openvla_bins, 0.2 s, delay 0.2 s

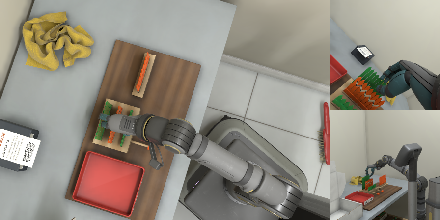R -131 36 1107, -33 -1 95, -90 -30 -31, 16, tips 13 25 104, 18 54 105, 4 54 105. Camera 1268, 0 -9 -100

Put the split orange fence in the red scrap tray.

127 129 141 128 128 128 54 128 128 128 128 128 128 128 128 128
